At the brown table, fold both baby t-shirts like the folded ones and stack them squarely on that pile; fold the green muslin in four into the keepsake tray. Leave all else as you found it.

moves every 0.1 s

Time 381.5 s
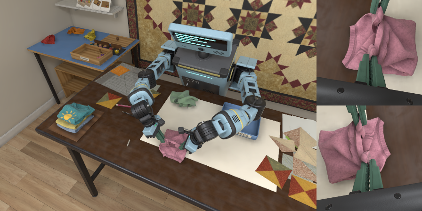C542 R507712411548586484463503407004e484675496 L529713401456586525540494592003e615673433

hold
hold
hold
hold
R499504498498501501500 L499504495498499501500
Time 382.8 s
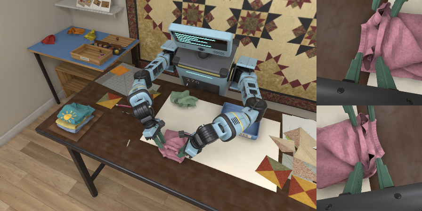C542 R506716408544586473460492409026e477679499 L527718396452586514537505593026e616676432

R494500488496501501500 L494501487496499502500
R494500486496501502500 L494501485496499502500
R494498485496501502507 L493499485496499502506
R495495487496501502500 L493496486496499502500
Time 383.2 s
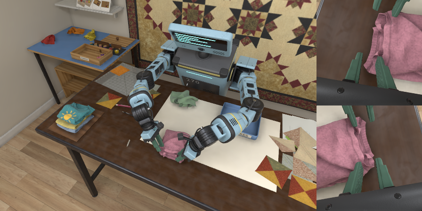C542 R503716402541585467459486410028e482678497 L525718390449586508535512593028e613676433

R496491489496501502513 L494492488496499502512
R498485491497501501500 L497484491497498501500
R500479494498501501505 L499478494498499501506
R503476499 L501477498
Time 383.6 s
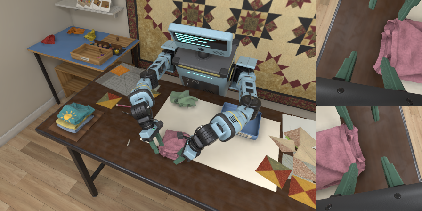C542 R502709398539584463458481411046e487674495 L523711386447585504533517593046e610673434

R504479502 L503480501499500500500
R502488501 L503487501
R501496500
hold
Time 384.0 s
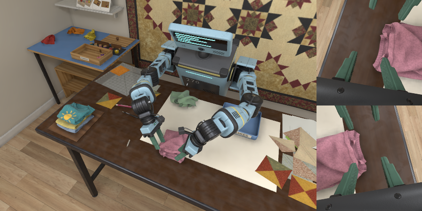C542 R503704399539584463458481411046e488671495 L524706386447585503533518593046e611670434

hold
R501503504501500499500 L501502506502500499503
R503507508502499499503 L503505512504501498506
R503511509504499498500 L504508515505502498500
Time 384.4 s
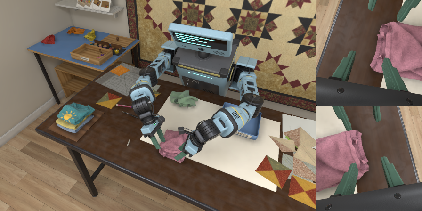C542 R504705401540585464458482411048e485672496 L525707389449586506534514593052e612671434

R504513509505499498500 L504509515505502498500
R505515508505498498500 L504512513506501497500
R503515506505498498500 L503514510506502497500
R501516503505498497500 L501516506507502497500
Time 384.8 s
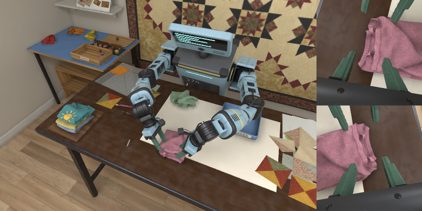C542 R505711404543586472460490409049e485675496 L526712394452587514537505593052e613673433

R501518500506498497500 L500517503508502497500
R501518500505499498500 L500518501506502497500
R502516502503499499500 L501518500504502498500
R499515502e508505497 L500515500
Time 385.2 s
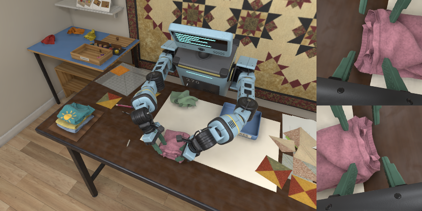C542 R506719404546586479461498408049e496677492 L527720395456586524539495592052e607678435

R499511500e508503497 L499512500501500500500
R500506500 L500506500
R501503500 L501503500
hold
